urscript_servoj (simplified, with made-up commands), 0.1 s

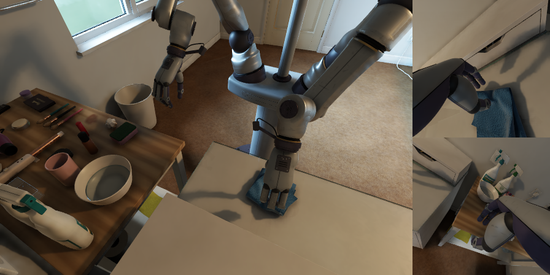R joints 7 14 115 127 -16 -144, 477 -261 915, 0 0 -100, 100 -5 0, 44, tips 17 21 137, 25 82 138, 5 81 138, -15 82 133. L joints -6 42 116 -114 31 121, 593 165 809, -3 0 -100, -97 -23 3, 38, tips 17 -24 137, 25 -79 138, 6 -79 138, -14 -80 134. Camera 924 191 1358, -56 -40 -73, -54 84 -5
right: servoj([0.1237, 0.2466, 2.0102, 2.2156, -0.2825, -2.5144])
right: rq_move(148)
right: set_thumb([0.017, 0.021, 0.137])
right: set_index([0.025, 0.082, 0.138])
right: set_middle([0.005, 0.081, 0.138])
right: set_ring([-0.015, 0.082, 0.133])
left: servoj([-0.1007, 0.7300, 2.0304, -1.9953, 0.5384, 2.1200])
left: rq_move(163)
left: set_thumb([0.017, -0.024, 0.137])
left: set_index([0.025, -0.079, 0.138])
left: set_middle([0.006, -0.079, 0.138])
left: set_ring([-0.014, -0.080, 0.134])

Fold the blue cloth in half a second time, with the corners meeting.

right: servoj([0.1232, 0.2466, 2.0100, 2.2143, -0.2830, -2.5130])
right: set_thumb([0.017, 0.020, 0.137])
right: set_middle([0.005, 0.082, 0.138])
left: servoj([-0.0917, 0.7032, 2.0218, -1.9534, 0.4627, 1.9859])
left: set_middle([0.005, -0.079, 0.138])
left: set_ring([-0.015, -0.080, 0.133])
